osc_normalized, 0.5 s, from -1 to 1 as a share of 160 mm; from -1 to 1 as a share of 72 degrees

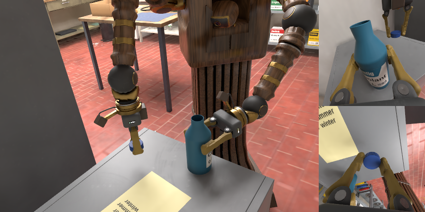R 496 -402 81, 0 0 -100, -99 -13 0, 39. L 543 -230 98, 37 -92 -13, -93 -37 0, 67. Camera 1076 -342 536, -86 3 -51, 10 99 -11

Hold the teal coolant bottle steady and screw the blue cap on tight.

[0.108, 0.419, 0.629, 0.002, 0.000, 0.422, 0.41, 0.000, 0.000, 0.000, 0.000, 0.000, 0.000, -0.21]
